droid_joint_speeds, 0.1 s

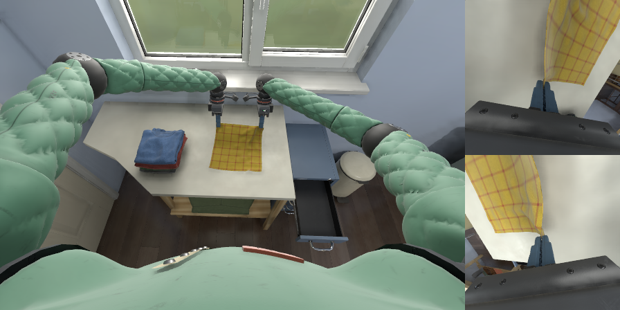R joints 53 27 -69 74 71 -96 -45, 799 -145 863, -34 1 -94, 94 -4 -34, 2. L joints 76 20 -111 70 102 -74 -45, 807 70 862, -34 1 -94, -94 3 34, 2. Torso joints 893. Base. Head 0 57. Camera 138 -1 1638, 53 0 -85, 0 -100 0

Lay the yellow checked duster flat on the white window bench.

[-0.09, 0.21, 0.01, 0.54, -0.20, 0.19, 0.28, 1.00, 0.12, 0.20, -0.08, 0.54, -0.32, 0.32, 0.39, 1.00, 0.002, 0.000, 0.000, 0.00, 0.00, 0.00]
